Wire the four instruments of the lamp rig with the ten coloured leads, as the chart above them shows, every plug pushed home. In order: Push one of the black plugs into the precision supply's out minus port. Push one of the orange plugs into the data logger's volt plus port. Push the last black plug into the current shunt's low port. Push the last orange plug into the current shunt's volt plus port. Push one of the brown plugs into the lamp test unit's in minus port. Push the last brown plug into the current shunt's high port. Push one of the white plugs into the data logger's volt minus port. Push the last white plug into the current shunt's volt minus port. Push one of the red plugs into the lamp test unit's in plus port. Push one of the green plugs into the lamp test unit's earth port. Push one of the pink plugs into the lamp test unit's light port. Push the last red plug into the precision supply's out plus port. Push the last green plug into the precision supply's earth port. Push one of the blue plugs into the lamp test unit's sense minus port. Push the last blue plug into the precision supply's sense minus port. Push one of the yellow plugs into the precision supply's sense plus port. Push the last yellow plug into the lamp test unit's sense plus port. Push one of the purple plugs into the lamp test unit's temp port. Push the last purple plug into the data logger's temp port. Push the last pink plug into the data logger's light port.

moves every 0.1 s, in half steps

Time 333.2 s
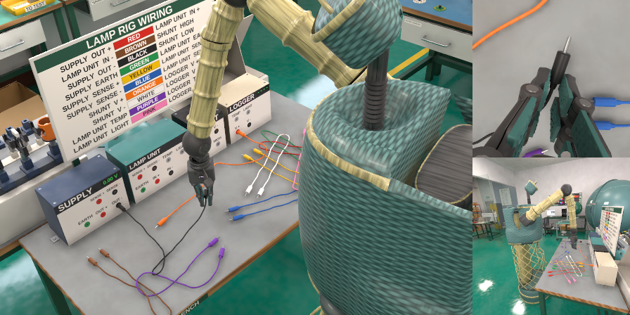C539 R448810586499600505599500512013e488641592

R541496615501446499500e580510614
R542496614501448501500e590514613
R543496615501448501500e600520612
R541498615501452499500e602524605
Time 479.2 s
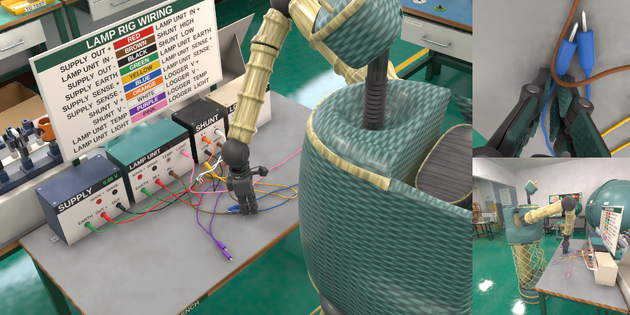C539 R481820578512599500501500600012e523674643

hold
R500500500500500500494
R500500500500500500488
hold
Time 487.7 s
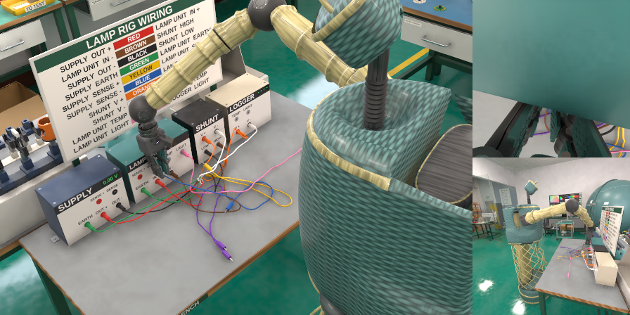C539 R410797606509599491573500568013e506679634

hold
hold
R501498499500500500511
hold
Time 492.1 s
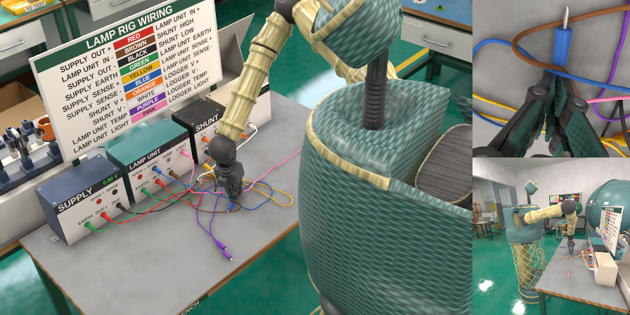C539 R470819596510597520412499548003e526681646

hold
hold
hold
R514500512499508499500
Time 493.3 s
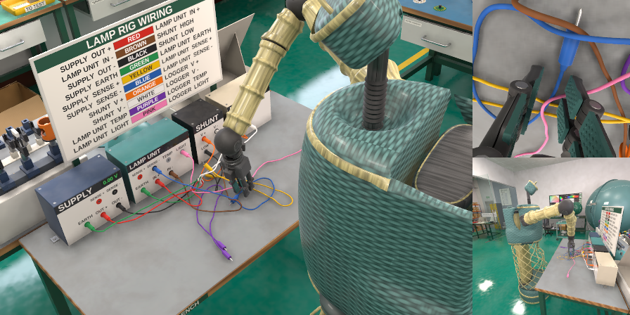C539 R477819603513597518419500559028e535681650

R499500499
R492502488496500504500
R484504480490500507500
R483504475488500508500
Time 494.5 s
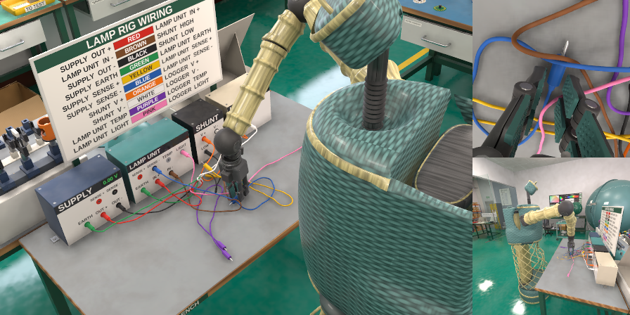C539 R473820598507599510419500559014e536683651

R500500500
hold
hold
hold
hold
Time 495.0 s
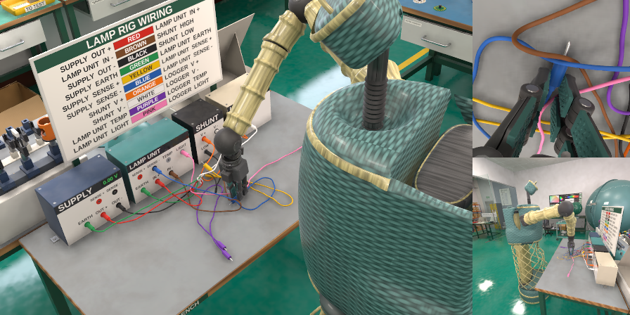C539 R473820598507599510419500559013e537683652

R512496516
R524490529
R525474515
R518460487500504500500e524478502
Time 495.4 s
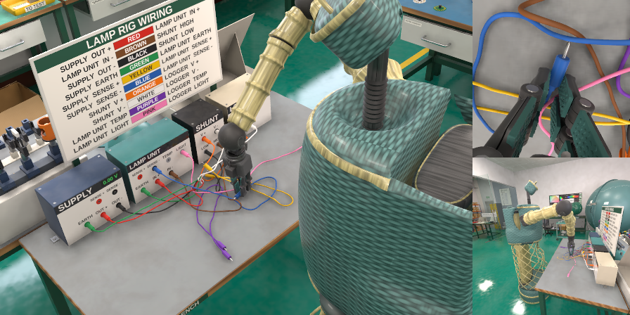C539 R477817602507599510419500559013e542681653

R503450456500524500500e500480494
R491452435499544499500e479482489
R474464421499560499500e448490479
R455476413500568500500e425502471
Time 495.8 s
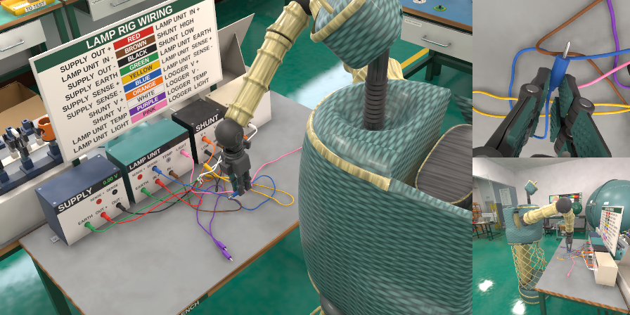C539 R475808589509599507440500580013e538677651

R433482418500568500500e415506467
R414486427500564500500e415506464
R401488436499562501500e417512460
R390488446499558501500e422510460
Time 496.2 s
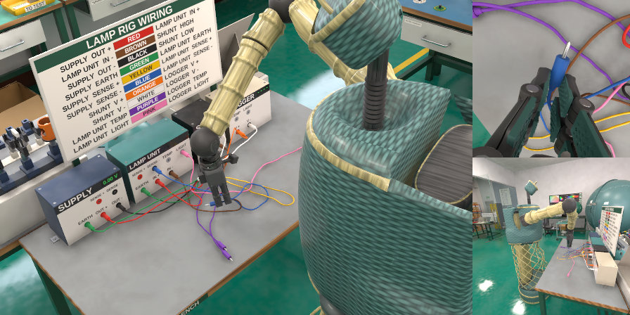C539 R458804573512599503484499599013e519678642

R386486453499556501500e425510457
R381488457500556503500e427514456
R381488465500556503500e430514453
R381488471500558503500e435514453
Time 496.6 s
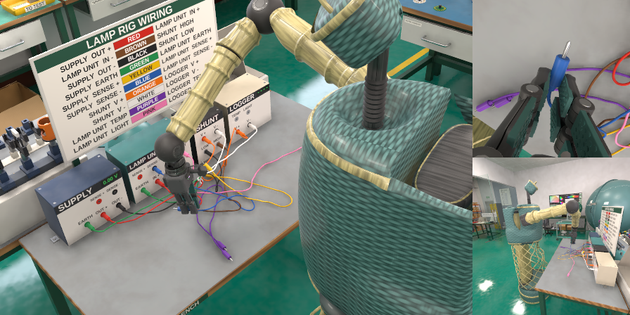C539 R433801564512599497526499596013e503681632

R379484481500558503500e441514454
R379484492500556503500e448510455
R379486508500554503500e449516457
R384488522501546504500e458518463
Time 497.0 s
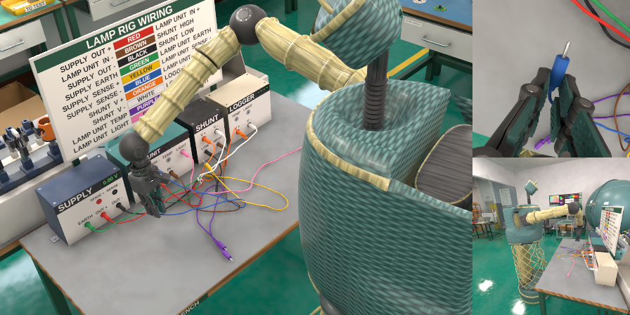C539 R407798561510599492564500577013e490684622

R404492534501528504500e471518475
R426496541501512501500e477522481
R452498536501504501500e489516491
R471498527e494512497
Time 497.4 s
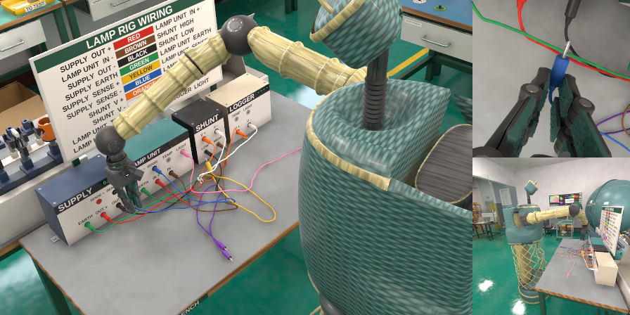C539 R391797568509599491574500568013e485689617

R487500515e500504500
hold
R501500501
hold
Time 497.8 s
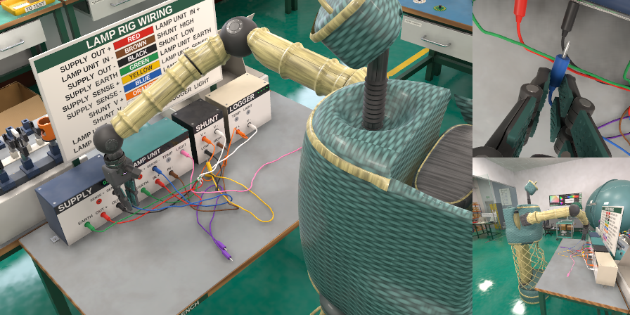C539 R389797570508599492574500568013e485689617

hold
hold
hold
R488500511
R478500520499500499500
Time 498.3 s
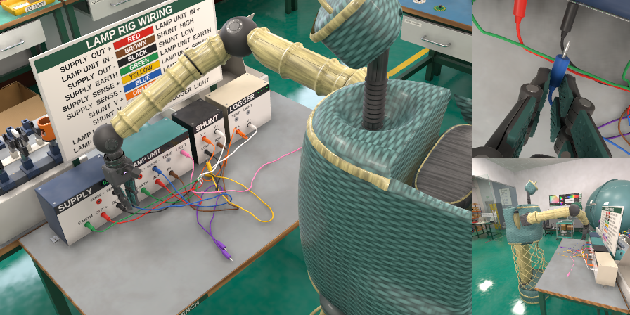C539 R388797571508599492573500568013e484690617

R476500522
R482500519
R485498516
R487498515
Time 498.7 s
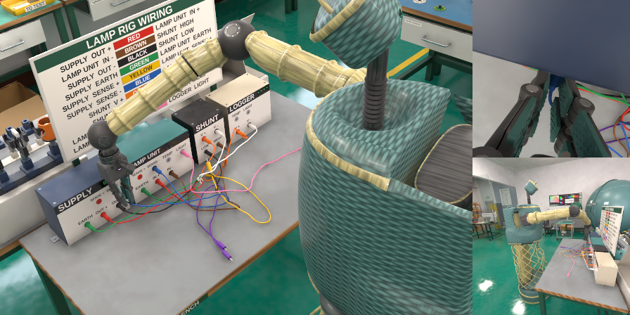C539 R384797575509599491573500568013e483692616

R485498516e497512500
R484500518
R484500518
R487500515
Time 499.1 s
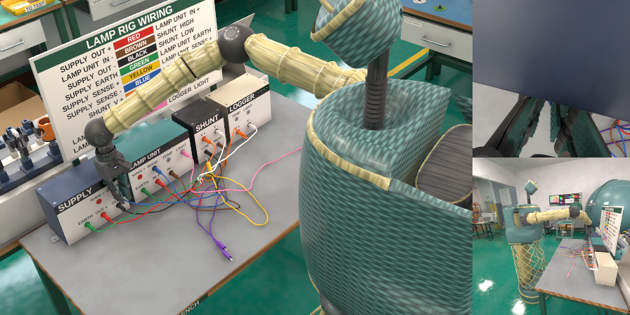C539 R382797578509599490574500568013e482694615

hold
hold
R496500504
R497500503
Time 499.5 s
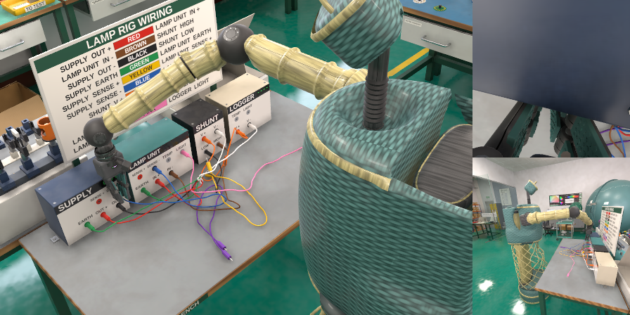C539 R381797579509599490574500568013e482694615

hold
hold
R500500500
R501500499
hold
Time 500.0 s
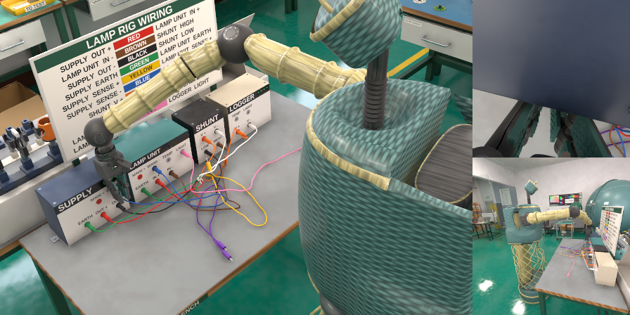C539 R381797579509599491574500568013e482693615

hold
R501498499500500500511
hold
hold
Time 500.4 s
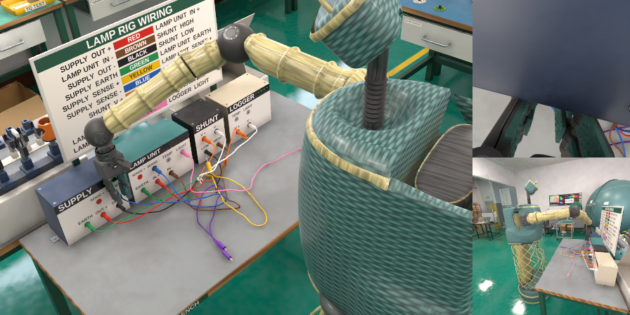C539 R381797578509599491573500568024e482693615

hold
hold
hold
R507480502
R517460504
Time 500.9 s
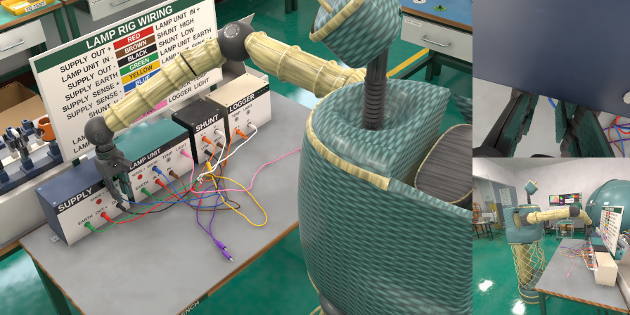C539 R382794579509599491573500568024e483692616

R543454515e541462536
R570466528500502500520e560464553
R592484543e577466565
R606500550499504499500e585472569
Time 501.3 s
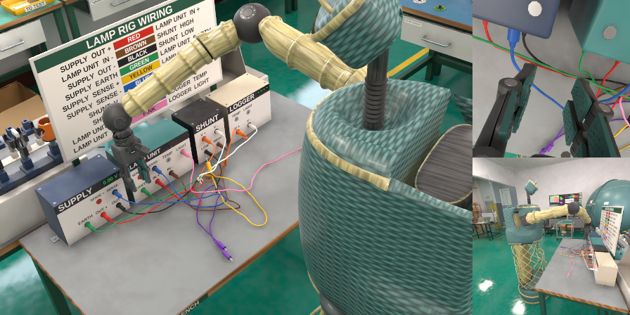C539 R398788586508599491574500567044e495684626

R611508550e589478567
R613508551499504499500e591482563
R611506553497504497500e595482559
R611506553497504497500e597488555
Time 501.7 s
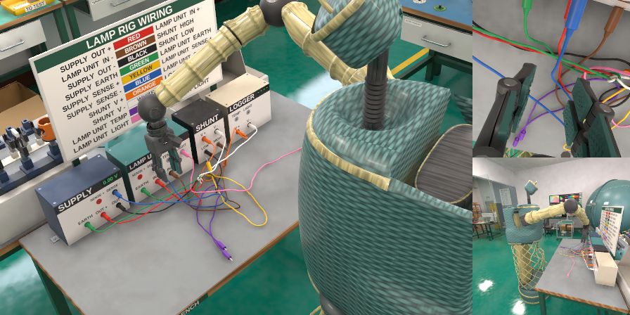C539 R422790597508599490576501565044e514679640

R611506553500504497500e598490551
R610506551500504497500e600492547
R608508550e600494541
R603510547499502499500e593500534
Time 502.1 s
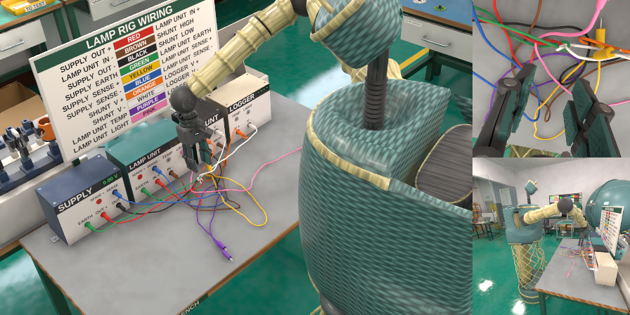C539 R445792608508599490578501563044e536677650

R585520539e575506526
R561528528500502497500e553512519
R535528514
R515524508
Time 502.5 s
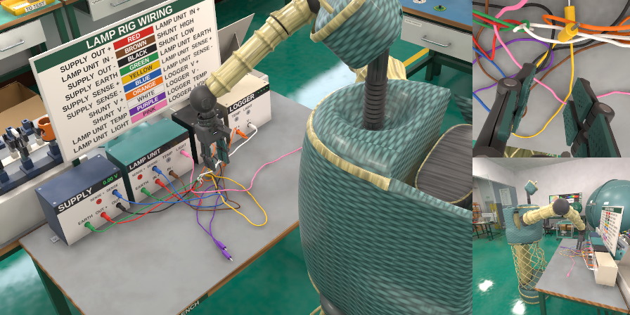C539 R457797613508599489579500562044e549679655

R504514502
hold
hold
R501504483512508508474
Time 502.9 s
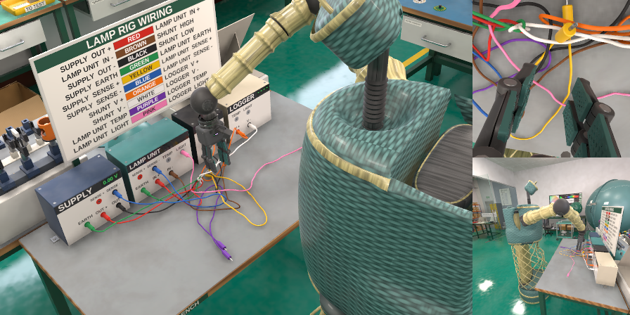C539 R457798613508599490579500561044e549680655

R501510469525516515500e479470486
R502508460530520518500e470466482
R502508460530520518500e458470478
R502508463530518518500e450474475
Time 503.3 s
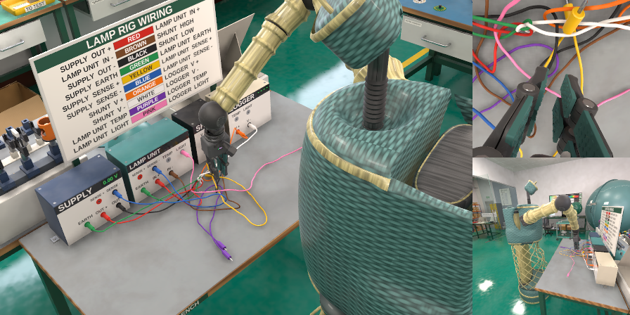C539 R458801605495599512587498549018e543673651

R502510463530518518500e443484474
R502510463529520517500e436496472
R502510463529520517500e430506472
R500514467525516512500e432514473
